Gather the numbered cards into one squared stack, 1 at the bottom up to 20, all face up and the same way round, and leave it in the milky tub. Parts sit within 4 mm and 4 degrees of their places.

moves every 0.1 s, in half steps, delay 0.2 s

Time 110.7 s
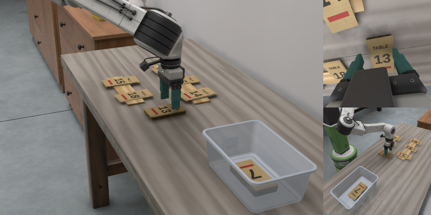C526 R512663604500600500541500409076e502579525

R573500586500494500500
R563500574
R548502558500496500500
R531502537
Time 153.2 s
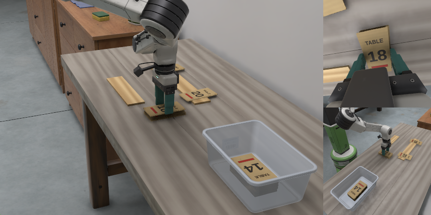C526 R504668595500600500540500408065e503568520

R498504500
hold
hold
hold
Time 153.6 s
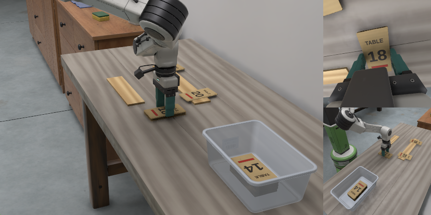C526 R504669595500600500540500408066e503569520

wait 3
R500490508
R501480518
R501478540
R502482564e528500553
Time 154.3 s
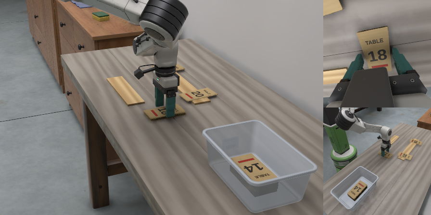C526 R504668596500600500540500408076e503569520

R503488588500498500500e535508579
R505494600e535512597
R506498608500498500500
R506498610500498500500
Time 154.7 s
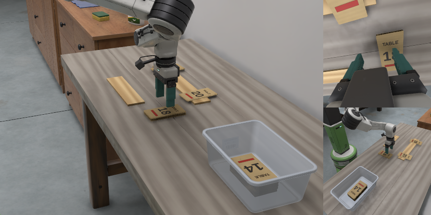C526 R505665611500600500541500409076e510569536

R504498608500496500500
R504500608e512512602
R504500608e506510604
R506498608500498500500e500508602
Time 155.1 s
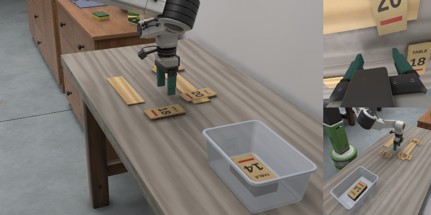C526 R506665634500600500543500410076e513573558

R506498608e494508602
R504498608502496498500e488508602
R504500608e482506603
R506500608e474506603
